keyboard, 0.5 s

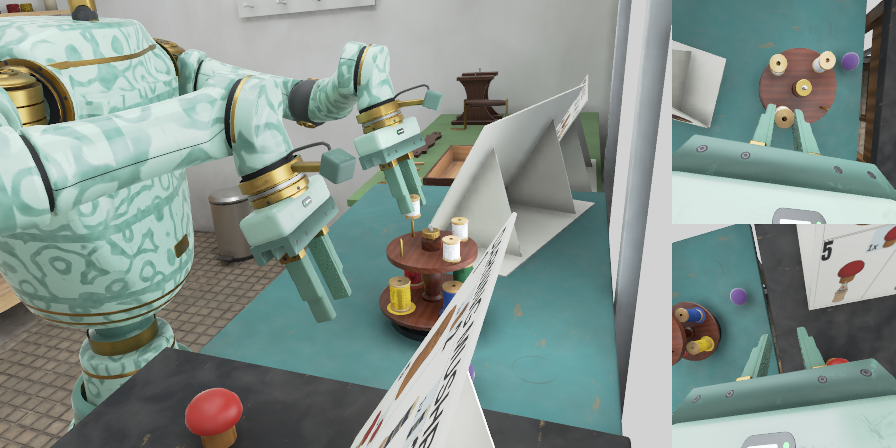R -32 287 510, 32 94 -12, -36 1 -93, 37. L 89 290 790, 27 94 -22, -61 -1 -79, 24. Base. Camera 472, -3 37 93, 100 9 0

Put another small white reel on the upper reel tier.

L> f29 x3
